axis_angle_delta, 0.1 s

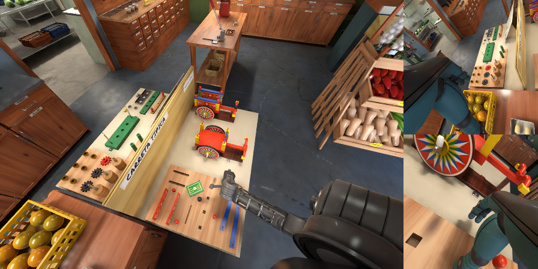R 304 -368 895, 0 1 -100, 42 -91 -1, 80, tips 15 -1 124, 23 94 126, 6 94 125, -10 41 66. L 420 401 1542, 0 0 -100, -88 47 0, 96, tips 15 12 123, 21 -106 124, 4 -106 125, -13 -107 122. Base. Head -48 55. Camera 209 -54 1805, 39 -43 -81, -74 -67 0

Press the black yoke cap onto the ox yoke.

right position: 0.0 0.0 0.2; gripper: 8.0; thumb: 0.0 0.0 0.0; index: 0.0 0.0 0.0; middle: 0.0 0.0 0.0; ring: 0.0 0.0 0.0
left position: 0.0 0.0 0.0
base: 0.0 0.0 0.0
